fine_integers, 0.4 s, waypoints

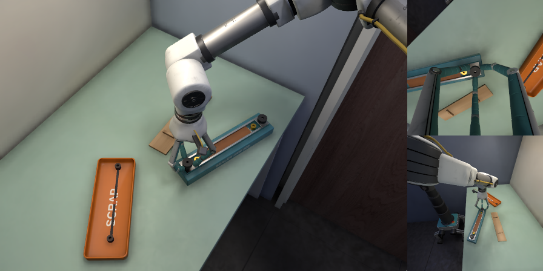R 504 -215 57, 0 0 -100, 92 40 0, 28, tips 0 -20 199, 18 10 199, -17 10 200. Base. Camera 250 208 881, 26 -51 -82, -86 -51 5
50437,-21523,5704,-17155,-26288,25,2813,0,-2029,19935,1812,1035,19915,-1745,1025,19952,0,0,0

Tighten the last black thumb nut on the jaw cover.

50440,-21459,5640,-21890,-22467,13,997,0,-1574,19868,1305,747,19887,-1226,688,19790,2,1,-1
